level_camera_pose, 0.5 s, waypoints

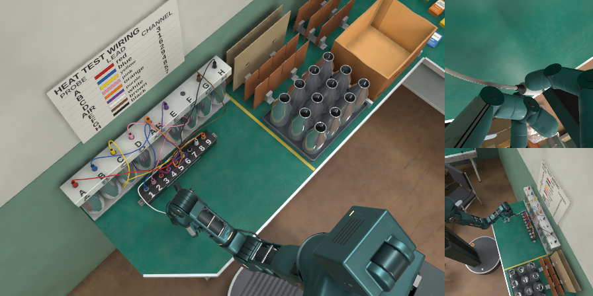R -76 1434 327, 39 92 -10, 88 -40 -26, 23, tips 0 28 104, 14 8 138, -12 7 134. Base. Camera 1505, 1 92 39, 100 -1 0
R481858332539592490588460474023t500500500i500500500m500500500 B500500500

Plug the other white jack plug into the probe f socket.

R476832349488599509592515463008t500501500i488493491m508496494
